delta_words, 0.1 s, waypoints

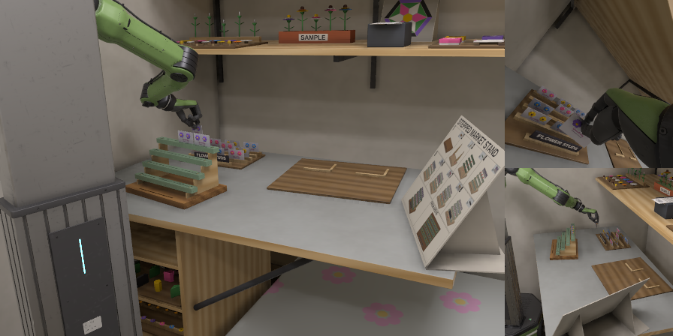R -227 398 1821, 39 91 13, 66 -37 66, 0, tips 21 46 121, 21 57 125, 5 34 78, -9 33 67. Base. Camera 559, -1 30 95, 100 3 0

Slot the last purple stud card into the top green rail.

R left 27 up 29 near 70 tipaway 1 tipright 1t501507497i500495498m500500501r500500500 B500500500
